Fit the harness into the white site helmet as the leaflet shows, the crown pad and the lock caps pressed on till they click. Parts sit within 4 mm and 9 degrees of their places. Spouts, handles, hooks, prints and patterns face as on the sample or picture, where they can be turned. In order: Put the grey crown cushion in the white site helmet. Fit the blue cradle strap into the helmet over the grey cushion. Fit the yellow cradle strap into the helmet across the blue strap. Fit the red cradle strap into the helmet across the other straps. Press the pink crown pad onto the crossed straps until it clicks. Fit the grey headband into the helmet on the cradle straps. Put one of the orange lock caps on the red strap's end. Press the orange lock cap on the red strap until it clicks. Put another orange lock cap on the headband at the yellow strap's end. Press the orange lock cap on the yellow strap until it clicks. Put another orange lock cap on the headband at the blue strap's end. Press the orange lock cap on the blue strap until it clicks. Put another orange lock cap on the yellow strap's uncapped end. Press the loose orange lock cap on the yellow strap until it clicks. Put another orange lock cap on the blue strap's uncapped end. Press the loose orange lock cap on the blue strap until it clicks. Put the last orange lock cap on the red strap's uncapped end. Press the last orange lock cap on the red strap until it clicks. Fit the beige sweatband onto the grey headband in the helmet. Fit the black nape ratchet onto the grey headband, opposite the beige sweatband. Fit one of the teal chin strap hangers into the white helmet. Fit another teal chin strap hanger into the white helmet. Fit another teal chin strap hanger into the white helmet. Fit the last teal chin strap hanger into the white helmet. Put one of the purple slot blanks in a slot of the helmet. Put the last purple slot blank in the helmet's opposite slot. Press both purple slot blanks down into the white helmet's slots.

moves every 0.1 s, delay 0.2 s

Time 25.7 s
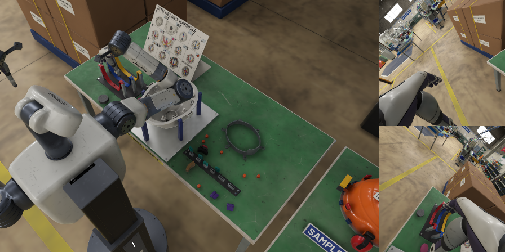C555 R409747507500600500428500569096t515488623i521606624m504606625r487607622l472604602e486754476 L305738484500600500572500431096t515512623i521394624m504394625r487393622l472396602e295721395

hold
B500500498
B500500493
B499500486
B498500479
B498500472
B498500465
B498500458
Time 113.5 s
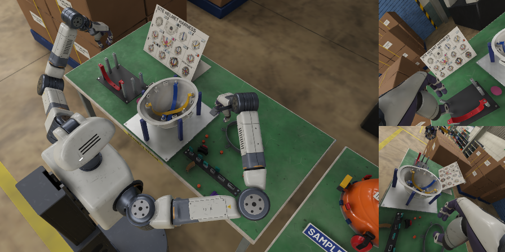C555 R530742438500600500467500594033t515523624i523570625m507571625r490540566l479539559e545725341 L396747548500600500431500427020t515471625i524436626m507436625r490460566l479461559e342757489

R500476500e500475501 L500476500e499476499
R500475500e500475501 L500475500e500476500
R500477500e500476500 L500477500e499477500
R500479500e500478500 L500478500e500479500
R500481500e500479500 L500481500e499480499
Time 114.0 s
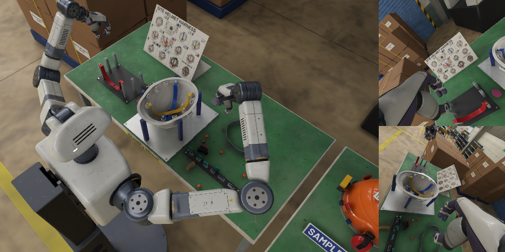C555 R530729438500600500467500594033t515523624i523570625m507571625r490540566l479539559e545713341 L396734548499600500431500427020t515471625i524436626m507436625r490460566l479461559e342745490

R500485500e501482499 L500485500e498483498
hold
hold
hold
hold
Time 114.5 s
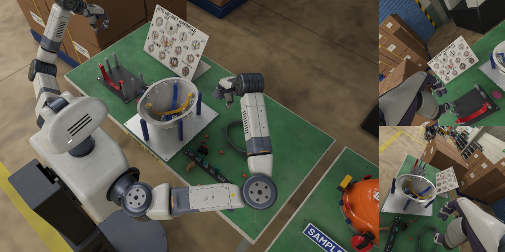C555 R530721438500600500467499594033t515523624i523570625m507571625r490540566l479539559e545703340 L396726548499600500431500427020t515471625i524436626m507436625r490460566l479461559e341736489

R500499500
hold
B500496504
B500485515
B500469531
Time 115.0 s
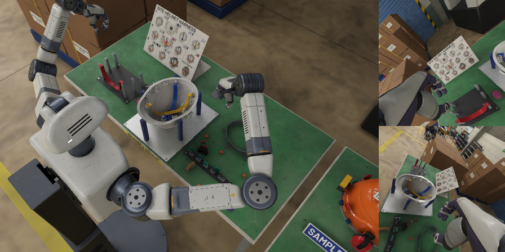C555 R530721438500600500467499594033t515523624i523570625m507571625r490540566l479539559e545704340 L396726548499600500431500427020t515471625i524436626m507436625r490460566l479461559e341736489

B500455546
R504500496500500500500 B498445555
B496442559
B494446555
B493456546
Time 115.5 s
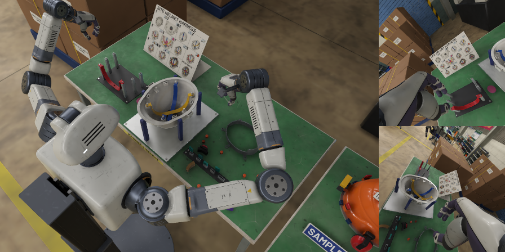C555 R532721441500600500458500591033t515523624i523570625m507571625r490540566l479539559e559704346 L388727538500600500439500421020t515471625i524436626m507436625r490460566l479461559e339736469

B493469533
B496486516
hold
hold
hold
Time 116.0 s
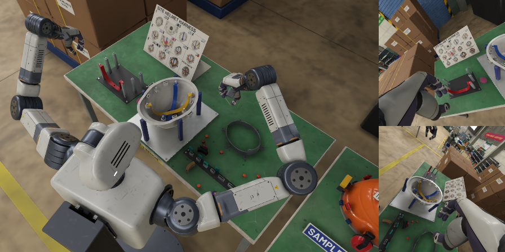C555 R534721441500600500443500583033t515523624i523570625m507571625r490540566l479539559e574704352 L376726513499600500452500412020t515471625i524436626m507436625r490460566l479461559e338736441

hold
hold
hold
hold
hold
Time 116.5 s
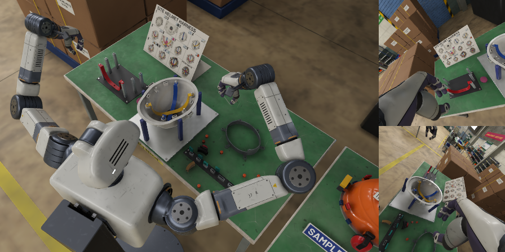C555 R534721442500600500443500583033t515523624i523570625m507571625r490540566l479539559e573704352 L376726514499600500452500412020t515471625i524436626m507436625r490460566l479461559e338736442

hold
hold
L503510505500501500500t500503500i500497500m500497500
L506523511500502500500t500507500i500493500m500493500
L509538519500503500500
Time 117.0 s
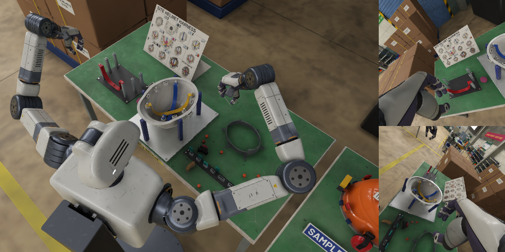C555 R534721442500600500443500583033t515523624i523570625m507571625r490540566l479539559e573704352 L376727514499600500452500412020t515471625i524436626m507436625r490460566l479461559e338736442

L511546523501504500500
L513551526501504499500
L513553526501504499500
L513552526501504499500
L513552525501505500500
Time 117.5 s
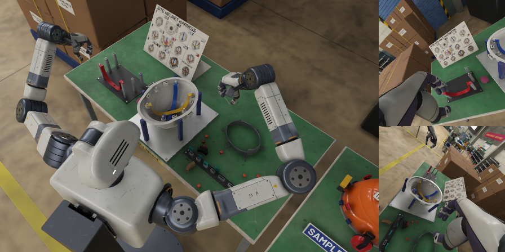C555 R534721442500600500443500583033t515523624i523570625m507571625r490540566l479539559e573704352 L380744522500600501448500415033t515477625i524429626m507429625r490460566l479461559e341744442

L513552525501504500500
L513552525501504500500
L512552524501504499500
L512553523501505499500
L511554522501504499500
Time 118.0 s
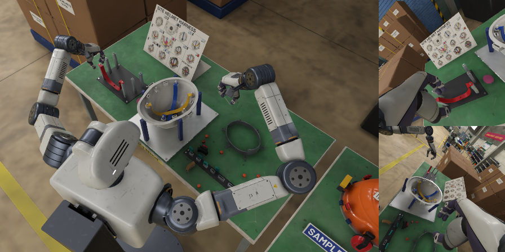C555 R534721442500600500443500583033t515523624i523570625m507571625r490540566l479539559e573704352 L386769535501600501442501419033t515478625i524429626m507429625r490460566l479461559e350753444

L510554520502504500500
L509556518502504500500
L508556516501504500500
L506555512501504500500
L504552509501504500500
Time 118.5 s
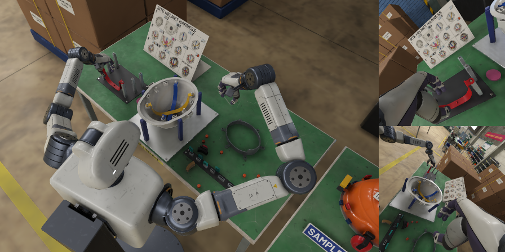C555 R534721442500600500443500583033t515523624i523570625m507571625r490540566l479539559e573704352 L391795545502600503436503423033t515478625i524429626m507429625r490460566l479461559e361758447

L502543505501503500500
L501531502501502500500
L500516500
hold
L500500500500500500500
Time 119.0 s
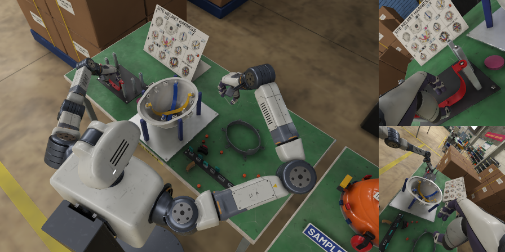C555 R534721442500600500443500583033t515523624i523570625m507571625r490540566l479539559e573704352 L393818549503600503432504427033t515478625i524429626m507429625r490460566l479461559e373758452

hold
hold
hold
hold
Le506502500
Le511504500
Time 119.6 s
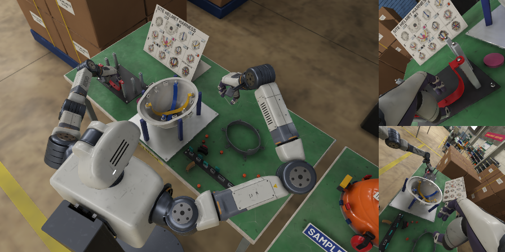C555 R534721442500600500443500583033t515523624i523570625m507571625r490540566l479539559e573704352 L393820549503600503431504427033t515478625i524429626m507429625r490460566l479461559e374758452

L500500500e513505500
Le512504501
Le512503501
Le513502501
Le513501501
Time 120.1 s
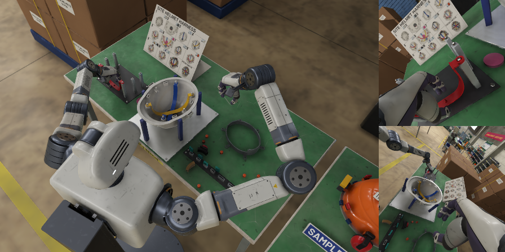C555 R534721442500600500444500583033t515523624i523570625m507571625r490540566l479539559e573704352 L393820549503600503431504427033t515478625i524429626m507429625r490460566l479461559e378760452

Le513500502
Le513499502
Le513499503
L500508501
L500517502500501500500
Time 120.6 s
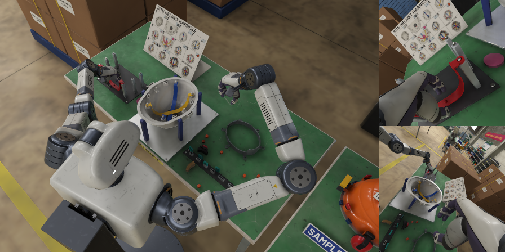C555 R534721442500600500443500583033t515523624i523570625m507571625r490540566l479539559e573703352 L393820549503600503431504427033t515478625i524429626m507429625r490460566l479461559e384760453

L500522502
L500519500e484461517
L501512498e487468513
L501504497
hold
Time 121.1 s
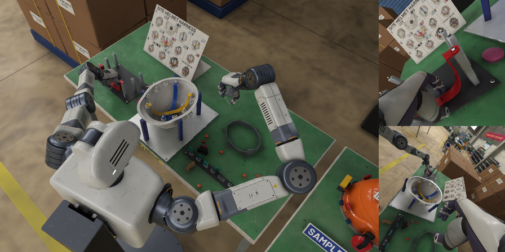C555 R534721442500600500443500583033t515523624i523570625m507571625r490540566l479539559e573704352 L393827550503600503431504428033t515478625i524429626m507429625r490460566l479461559e383750458

L500501499t501500500
hold
L500499501
L499494503e511526491
L499489502e516539486
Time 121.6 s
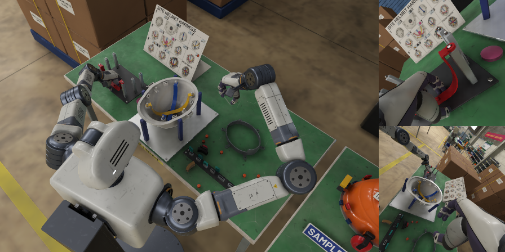C555 R534721442500600500443500583033t515523624i523570625m507571625r490540566l479539559e573704352 L393828549503600503431504428034t515478625i524429626m507429625r490460566l479461559e380745460

L501492499e512531489
Le504511496
hold
hold
Lt500497500i500503500m500502500
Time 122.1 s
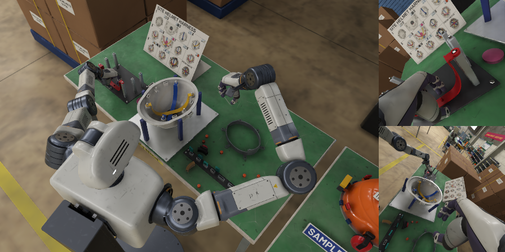C555 R534721442500600500443500583033t515523624i523570625m507571625r490540566l479539559e573703352 L393825549503600503431504428033t515478625i524429626m507429625r490460566l479461559e385755456

L501500501t500494500i500506500m500505500
hold
Lt500495500i500506500m500505500
L499500500t500495500i500506500m500505500
Lt500495500i500506500m500505500
Lt500500499i500501500m500505500
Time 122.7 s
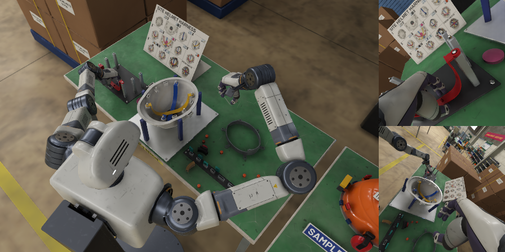C555 R534721442500600500443500583033t515523624i523570625m507571625r490540566l479539559e573703352 L393825550503600503431504428022t515472625i524436626m507434625r490460566l479461559e385755456

Lt500498499i500503499m499500500
Lt500497499
Lm500499500r500500499l500499499
hold
hold
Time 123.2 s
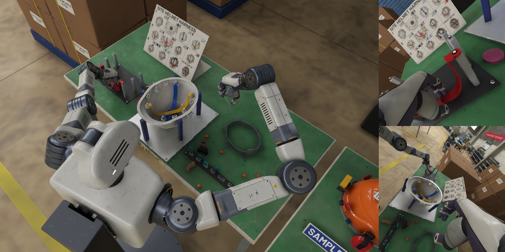C555 R534721442500600500443500583033t515523624i523570625m507571625r490540566l479539559e573703352 L393825550503600503431504428018t515471624i524439626m506437625r490460566l479461559e384755456

L500499500t500495499m500501499r500500499l500500499
L500497500i499503499r500500498
L500496500l500500499
L501496500
Lt501496499l501500499
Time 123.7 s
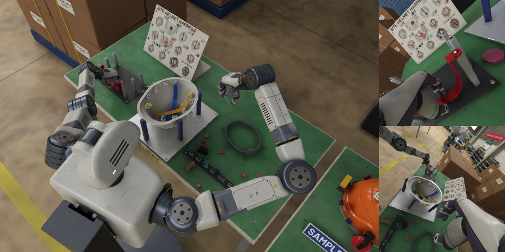C555 R534721442500600500443500583033t515523624i523570625m507571625r490540566l479539559e573703352 L393824550503600503431504428017t515470624i524439626m506437625r490459564l478461558e385755456

hold
hold
L499499500
L499498500
L500498500
L501498500
